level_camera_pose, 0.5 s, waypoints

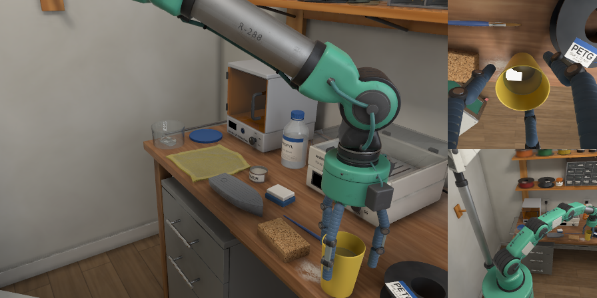R 215 457 548, 1 100 0, 98 -1 -19, 91. Camera 526, 0 41 91, 100 -1 0
R554614387501600500598499481091

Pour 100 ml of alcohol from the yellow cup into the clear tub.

R554614387500600500598500481067
